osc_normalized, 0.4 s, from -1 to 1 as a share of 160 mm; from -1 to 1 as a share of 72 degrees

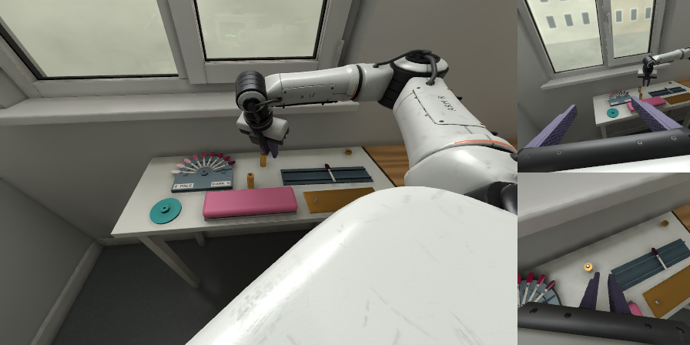R 462 -378 106, 15 -41 -90, -93 -36 1, 20. L 327 237 367, 70 -64 -32, -67 -74 2, 128. Base. Head -40 45. Camera 133 -52 470, 55 -45 -71, -64 -77 0

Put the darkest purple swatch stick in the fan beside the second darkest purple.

[-0.352, -0.449, -0.004, 0.014, 0.004, 0.202, 0.69, 0.000, 0.000, 0.000, 0.000, 0.000, 0.000, -1.00, 0.000, 0.000, 0.000, 0.000, 0.000]
